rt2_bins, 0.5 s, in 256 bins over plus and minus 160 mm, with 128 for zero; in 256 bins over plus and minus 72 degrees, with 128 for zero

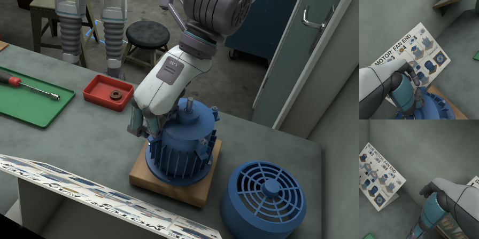R 683 -70 364, 0 0 -100, 100 0 0, 119, tips 21 -14 152, 30 130 154, 6 130 155. L 722 325 181, -7 5 -100, -82 56 9, 3, tips 25 -42 133, 28 -75 136, 9 -55 79. Base. Camera 1102 328 621, -68 6 -73, -4 99 12

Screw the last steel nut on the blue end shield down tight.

0 128 128 128 128 128 128 0 128 128 128 128 128 128 128 128 128 128 128 131 127 126 177 249 127 126 128 127 128 128 128 128 134 128 128 128
